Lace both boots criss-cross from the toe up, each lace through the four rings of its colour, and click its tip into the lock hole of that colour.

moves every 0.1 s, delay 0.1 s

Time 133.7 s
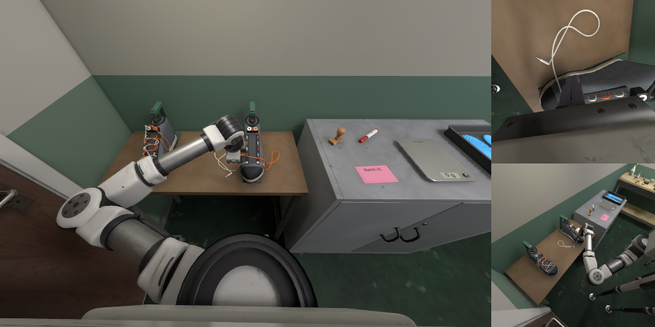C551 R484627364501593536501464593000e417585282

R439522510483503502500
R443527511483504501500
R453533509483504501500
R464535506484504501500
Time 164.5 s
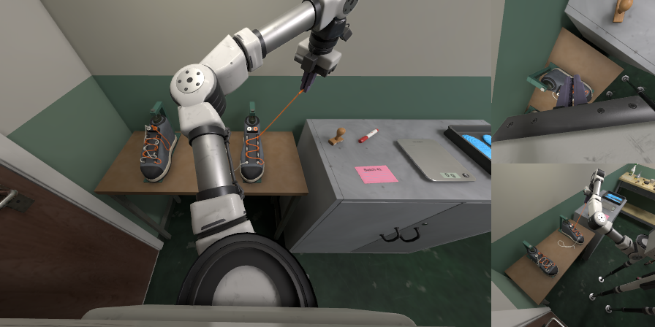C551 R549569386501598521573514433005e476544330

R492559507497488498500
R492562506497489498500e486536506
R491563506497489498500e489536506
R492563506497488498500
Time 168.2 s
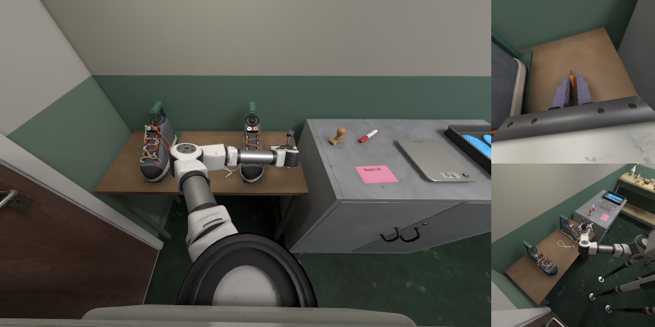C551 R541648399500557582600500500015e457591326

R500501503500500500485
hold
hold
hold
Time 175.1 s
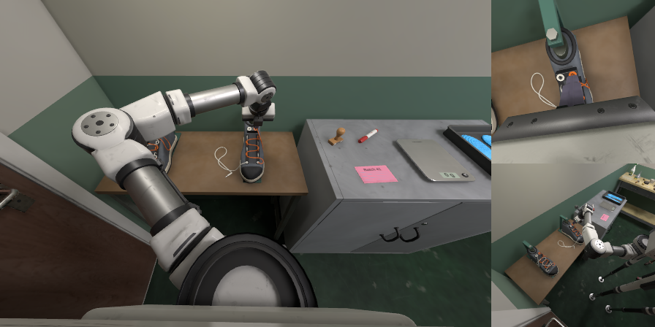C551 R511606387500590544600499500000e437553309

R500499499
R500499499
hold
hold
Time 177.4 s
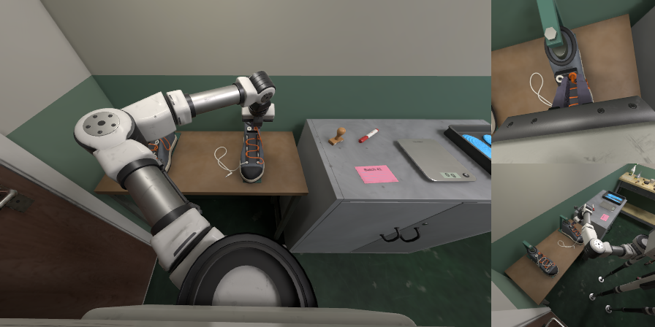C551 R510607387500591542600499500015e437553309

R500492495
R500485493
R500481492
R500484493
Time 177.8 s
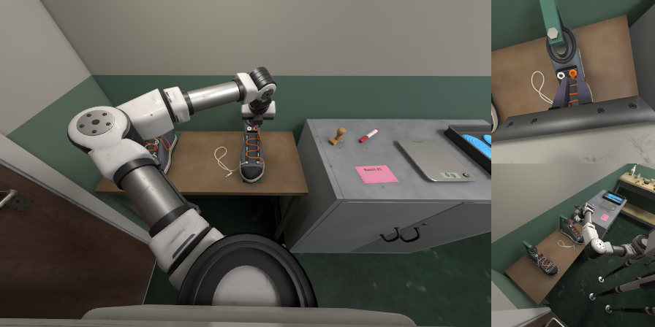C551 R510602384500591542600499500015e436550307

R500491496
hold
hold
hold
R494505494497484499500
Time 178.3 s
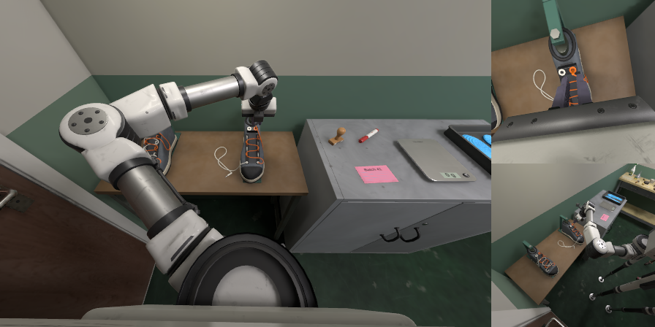C551 R510599383500591542600499500015e436549306

R489510489493467498500
R487513487491458497500
R486513486491458496500
R485513486492457495500
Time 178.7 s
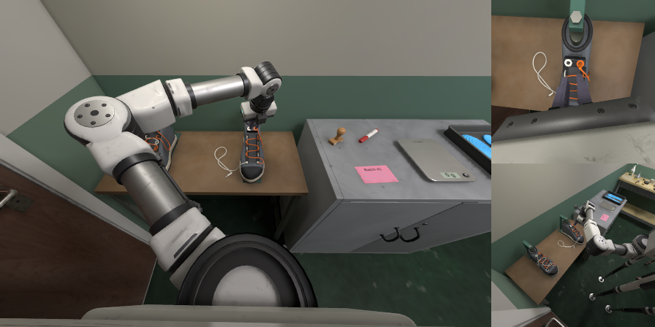C551 R505604378485595528586499550015e440546309

R486513486492457494500
R486514486493456493500
R485514486494455492500
R485514485496455491500
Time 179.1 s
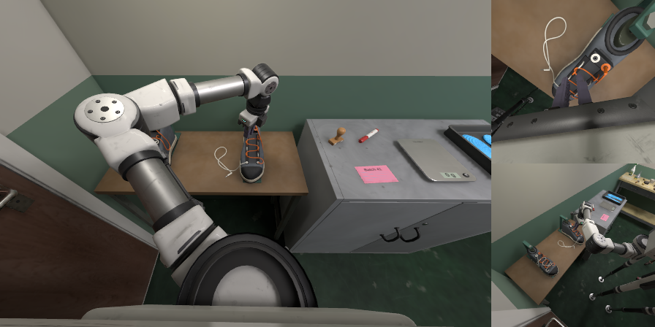C551 R499610372483598508540500592015e440548310

R486514486498455490500
R487514487500455490500e480512484
R487515487501457490500
R486520486501467492500
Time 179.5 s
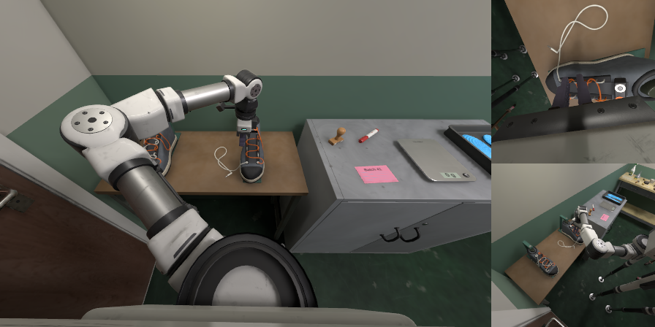C551 R495615368494600500485499599015e432552303

R485528485501478495500
R486540486500489498500
R488548488
R492545491
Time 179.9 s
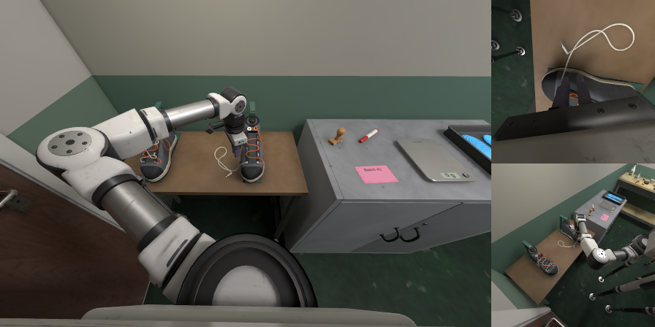C551 R489628362500600500458500591015e426559297

R495536494
R498521497
hold
R500501500
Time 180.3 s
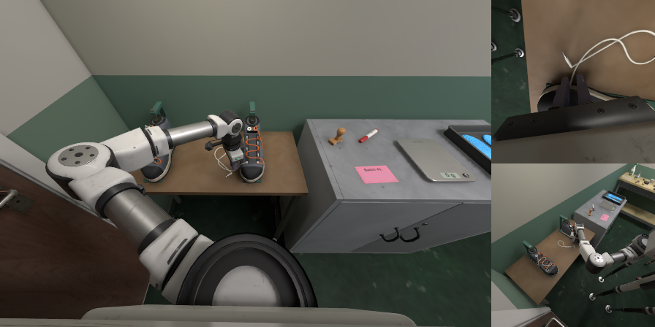C551 R487641360500600500458500591015e425563297

hold
hold
R492507494500499500507
R484514488
R483518488500498500500
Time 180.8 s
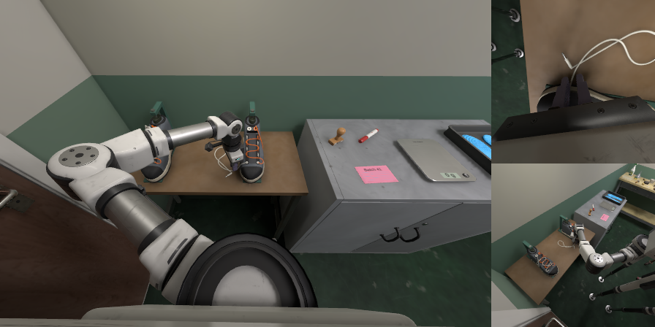C551 R484644357500600500457500590015e423564294

R489517491500498500500
R494514496500498500500
R498510498
R500505500
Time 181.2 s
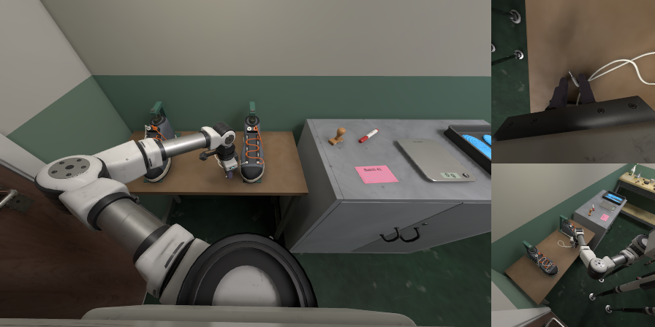C551 R481649355500600500455500589022e421567291

hold
R500501500500500500478
hold
hold
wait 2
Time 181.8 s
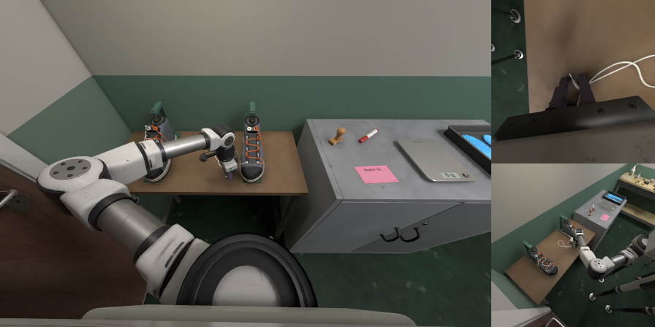C551 R481650355500600500455500589015e421567291

hold
R500501501
hold
hold
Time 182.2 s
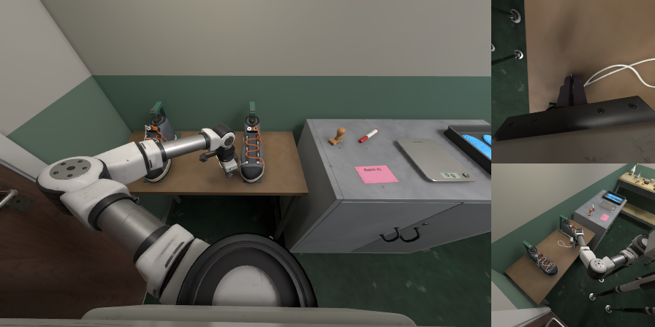C551 R481650355500600500455500589005e421567291

hold
R499497502500511500500
R496493506500522500500
R487492516500529500500
R477494527500530500500e501505503
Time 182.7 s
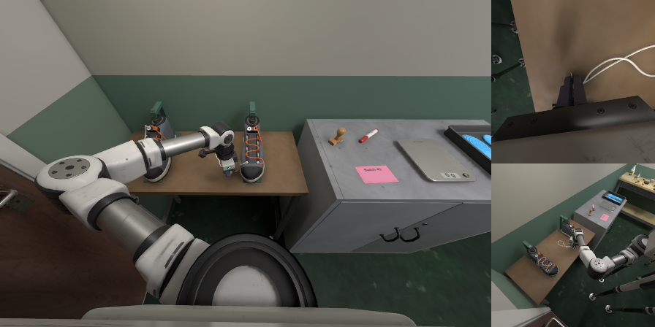C551 R477647359500600499485501599005e421566292

R467497538500527500500
R461499545501523501500
R458499549501520501500
R458499550501519501500
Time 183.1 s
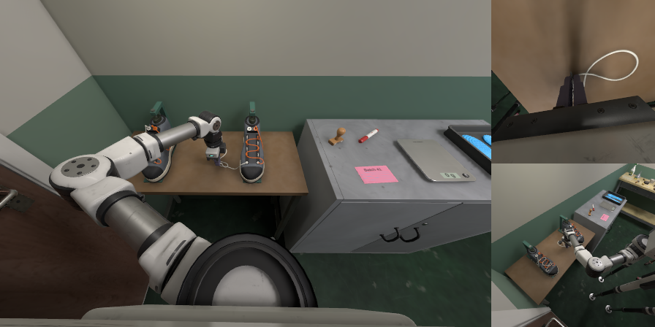C551 R464647375500600500514500599005e424570296

R458500549500520501500
R460501547500522501500
R465502540501527501500
R471504533501531501500
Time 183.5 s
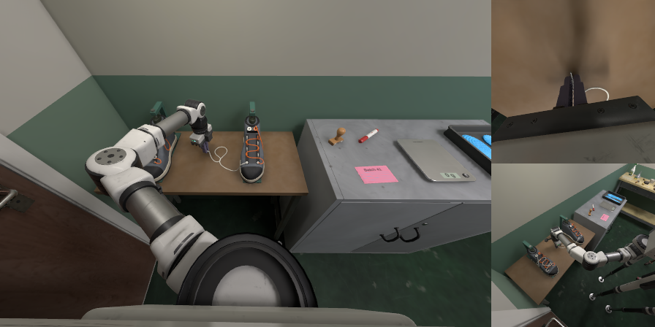C551 R448647394501600499544500590005e431574306

R477506524501526501500
R483507517500518501500
R490505510500510501500
R496502505500505500510
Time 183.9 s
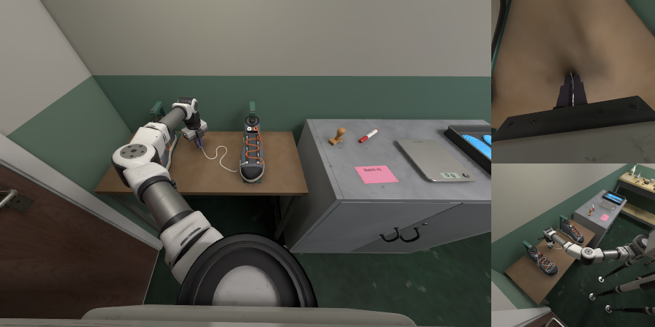C551 R440650401500600499568500574005e436577312

R499500501
hold
hold
hold
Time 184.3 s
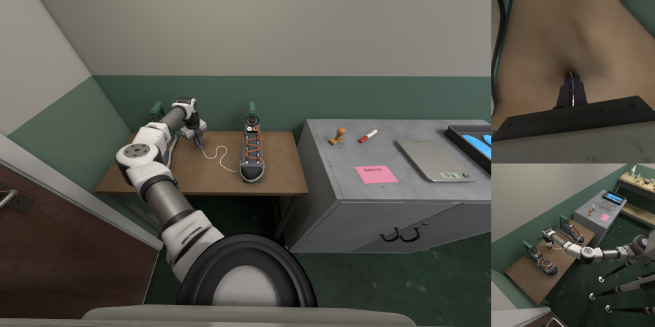C551 R440650402500600500569500573015e437578313

hold
R501500499
R505500495
R509500492
R508500493
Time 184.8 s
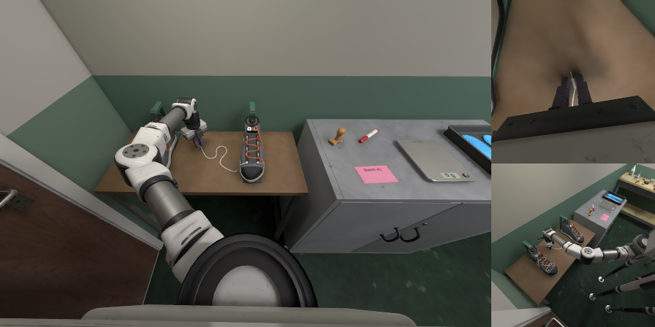C551 R442650400500600500569500573015e435577311

R504501496
R501502498
R501502499
R501502499500500500500
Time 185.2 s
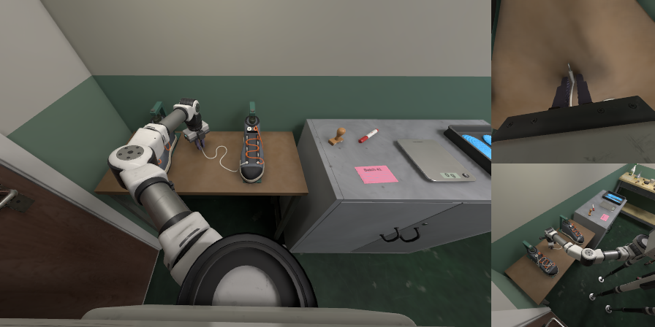C551 R443650399500600500569500573015e434577310

hold
hold
R501502500500500500485
hold
hold
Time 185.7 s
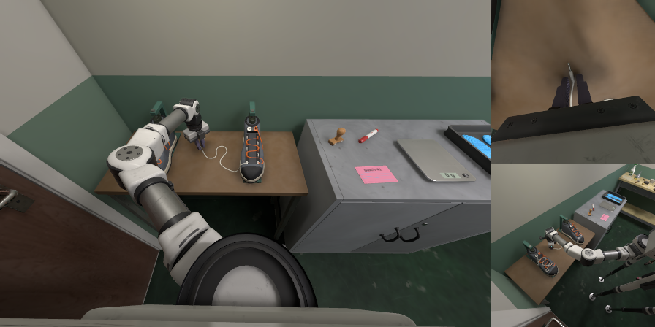C551 R443650399500600500568500573011e434577310

hold
hold
hold
R502500500500501500500
R512491500500508499500
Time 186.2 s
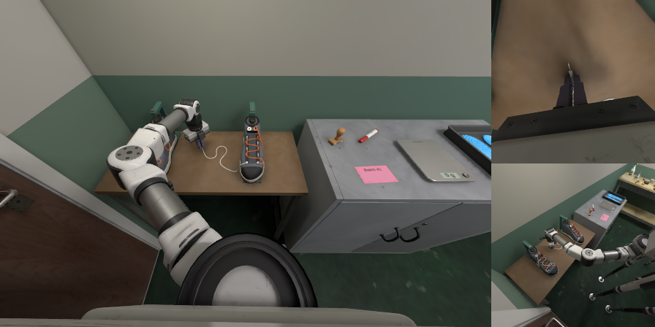C551 R443650399500600500569500573005e434577310

R524480500501517499500
R534469500502529499500
R540465497502538499500
R542465488502542501500
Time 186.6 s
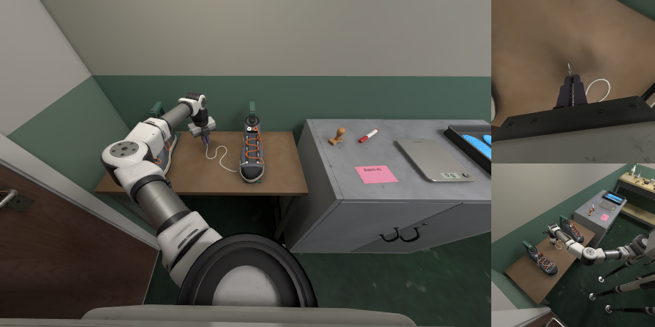C551 R458637398502600503594497535005e434571310

R541468477502542502500
R537474464502537504500e486484481
R533480455501532505500
R529485449501528506500
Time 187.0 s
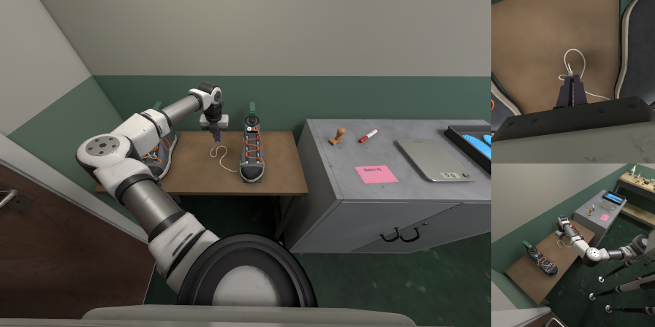C551 R471628385498600506599503489005e429563303

R527486448501526506500
R527487448501526507500
R528489452501528509500
R530493463502531511500
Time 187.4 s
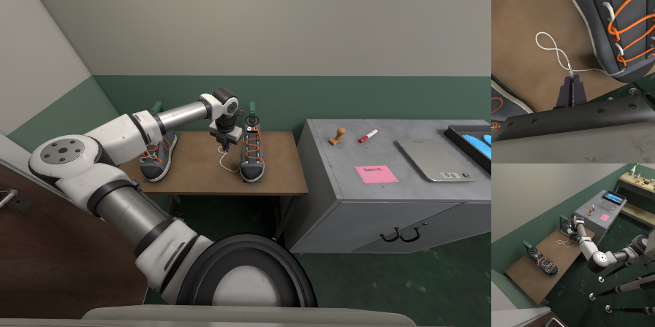C551 R483622364490599511587514452005e425555294

R531497475502534514500
R530501489503535517500
R528504499504534518500
R527506505504529516500
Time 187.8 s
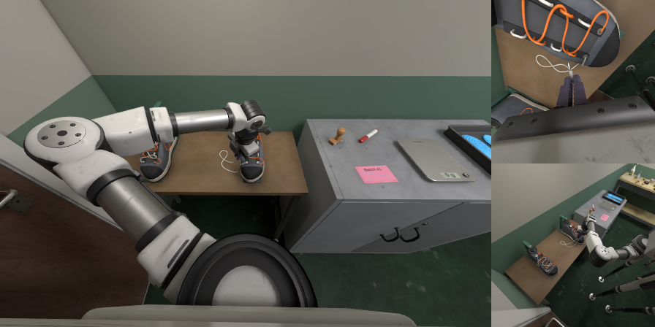C551 R494622358476594524549533419005e432548300

R524506507504523513500
R515504505503514508500
R506502502501506503500
hold
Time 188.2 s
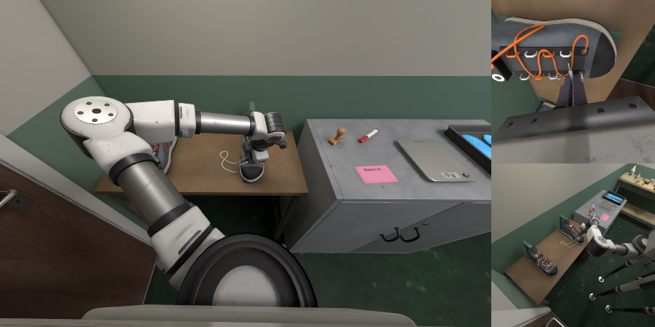C551 R501624360471590533525541412005e438546307

R500500500500500500500
hold
hold
hold
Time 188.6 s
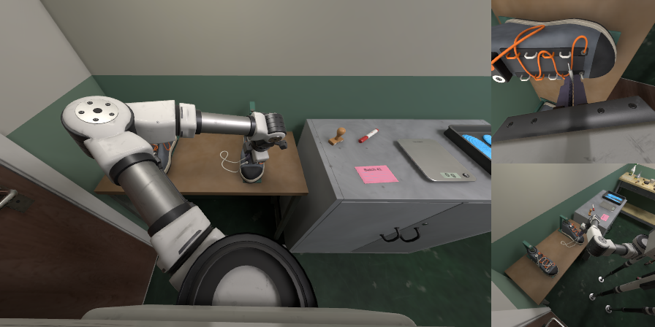C551 R501624360471590533525541412005e438546307

hold
hold
R503501501
R506501503
R510502505501503501500
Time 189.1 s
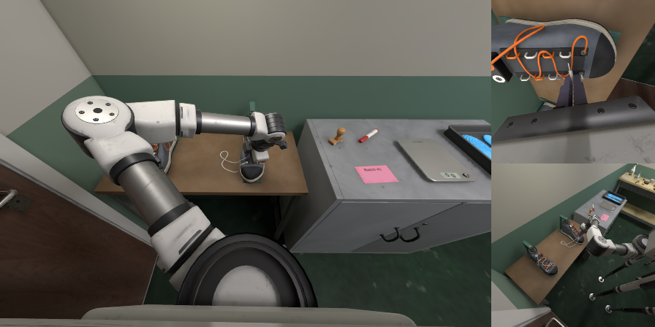C551 R502624361471590533525541412005e439546308

R512503506501507500500
R512503507502513496500
R511504507502518491500
R507504505502521487500
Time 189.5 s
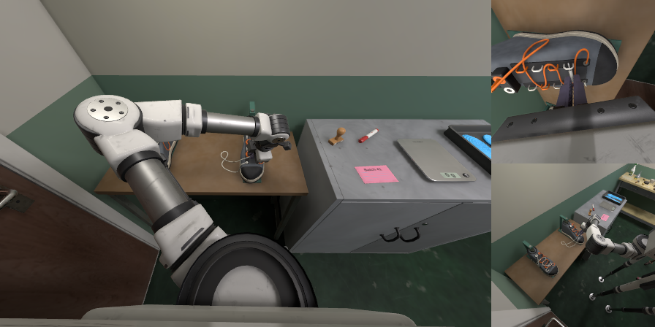C551 R507625363478590538514542410005e437549307

R505503503502519487510
R502501502501512491500
hold
hold
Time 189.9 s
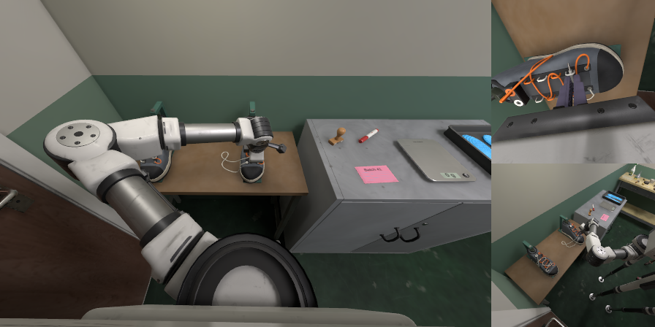C551 R508626364500591542501542409005e429554300

hold
hold
R500499499
R499493496
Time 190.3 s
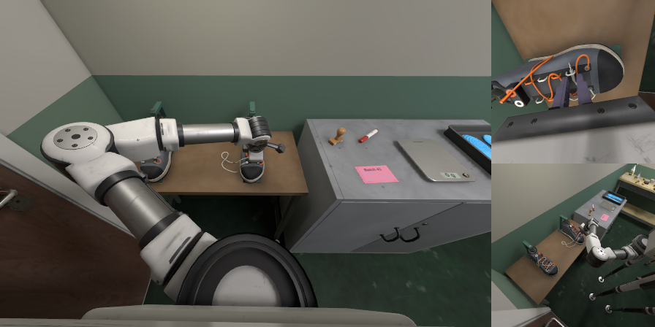C551 R508626364500591542501542409015e429554300

R499488494
R502488494
R505493496
R506497498
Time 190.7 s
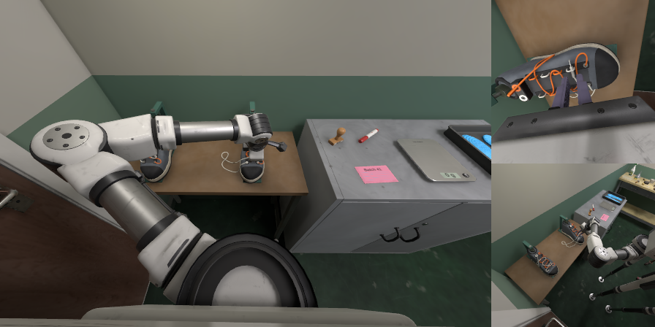C551 R509622362500591542501542409015e429551299

hold
hold
hold
R512501501
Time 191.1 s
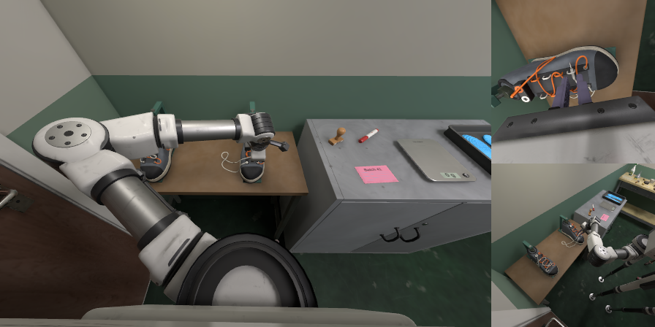C551 R510622362500591542501542409015e430551299

R523503502
R519508504
R507512505
R499512505
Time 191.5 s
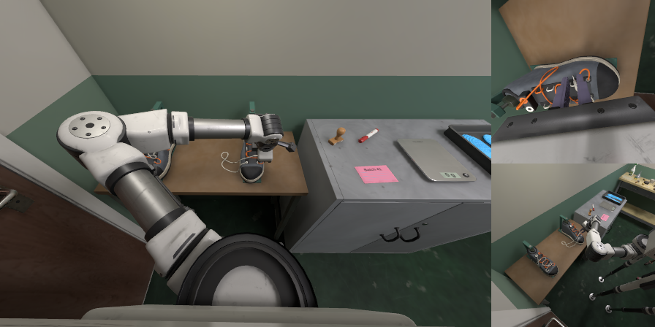C551 R516625364500591542501542409015e434553305

R499510504500501500485
R500505503
hold
hold
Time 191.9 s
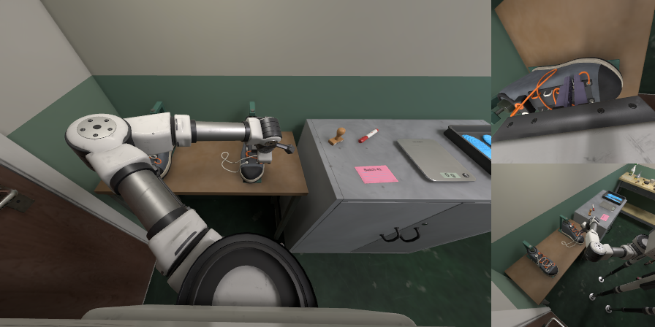C551 R516627364501591542500542409002e434554306

R500502501
R506501501
R514500500500499500500
R526499500498497499500
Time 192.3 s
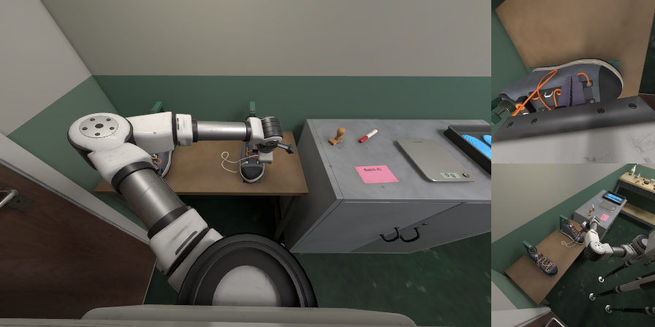C551 R519627364500591542501542409001e436554308

R533499501495494497500
R536506510488487495500
R534516521483480493500
R529527531481477494500
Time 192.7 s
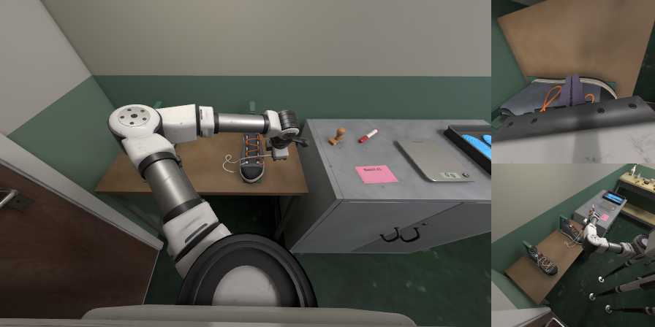C551 R534631370500597525523524406001e449558321

R522533534481477496500
R516536527483479497500
R513535518485482498500
R509530510491489499500
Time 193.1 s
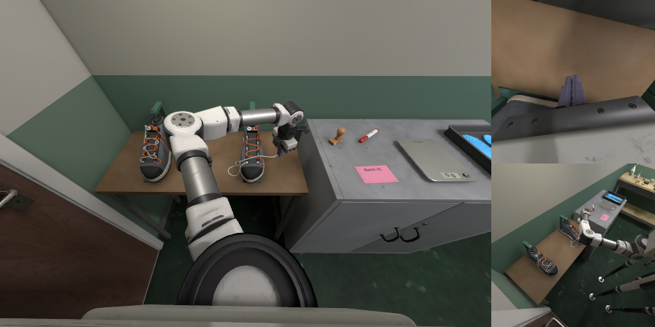C551 R540644379500600502548502412001e464571331

R507522506
R504513503
R502505501501500500514
hold
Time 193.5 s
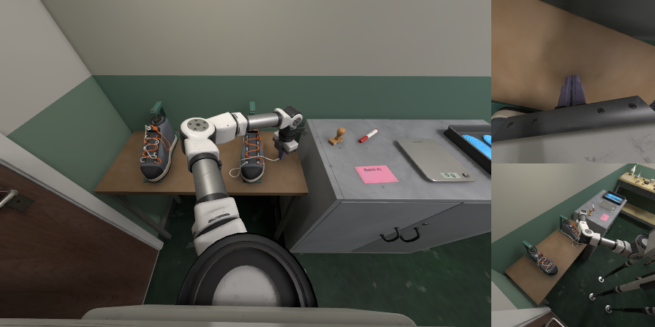C551 R542649381500600500551500414001e468574333

hold
hold
hold
hold
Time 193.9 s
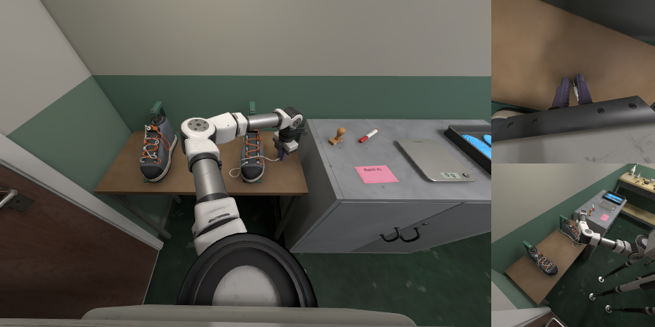C551 R542650381500600500551500414015e468574333

R498501499
R489501494
R480501488e478502491
R481501489
R488502494
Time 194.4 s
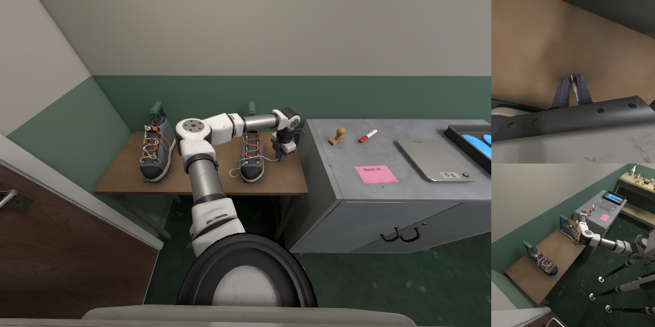C551 R538650378500600500551500414015e462575330

R495503497
hold
hold
R496502498
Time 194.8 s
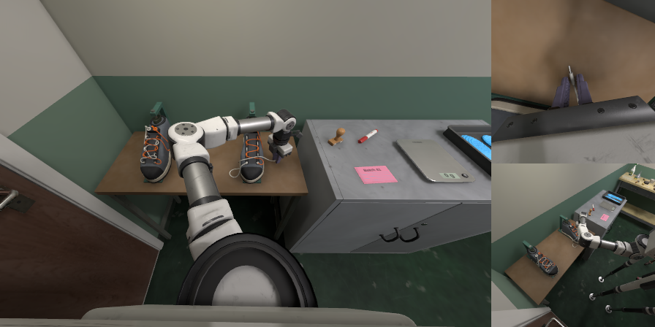C551 R536650377501600500551500414015e461575330

R495501498500500501485
R496500498
hold
hold
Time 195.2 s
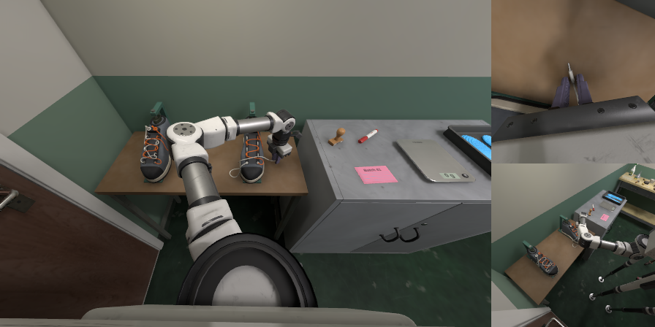C551 R535650377500600500552500414015e460575329

hold
hold
R500498501500498500500
R500486501501488501500
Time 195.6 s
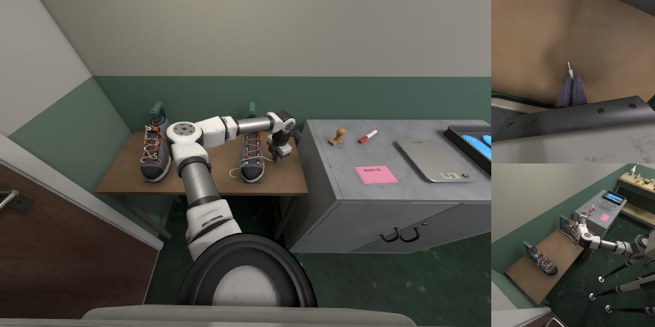C551 R535650377500600500552500415005e460575329

R500472500502475501500
R499463499503463501500
R498462497503457500500
R496464494503454498500
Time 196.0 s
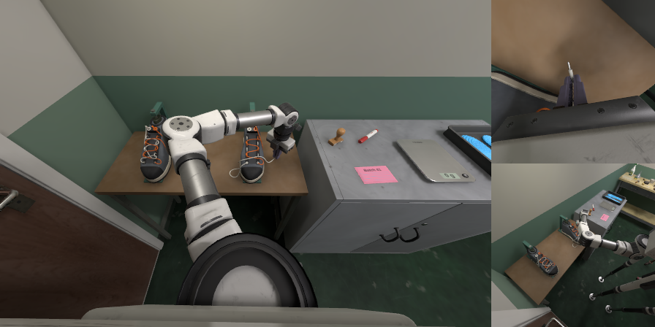C551 R535639377498600503581504441005e459567328

R494467488503453496500
R490471482502453493500
R488474478501455491500
R485479478501456488500
